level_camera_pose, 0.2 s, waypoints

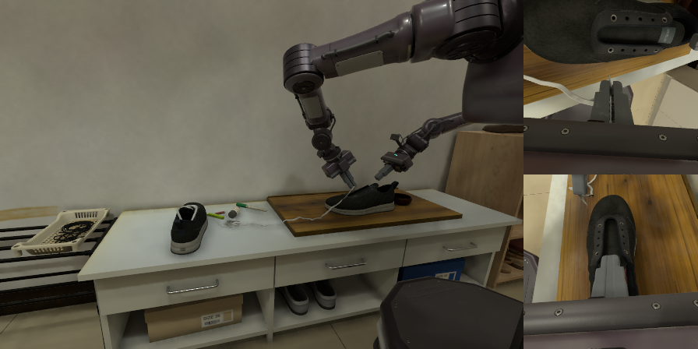R 476 251 966, -74 64 -19, -25 0 97, 0. L 341 263 887, 60 80 1, 78 -59 20, 3. Base. Camera 808, 1 25 97, 100 -2 0
R619563492426564481475500597000 L585566472560580501578441520003 B500500500

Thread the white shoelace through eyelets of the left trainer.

L587569474560580501578441519005
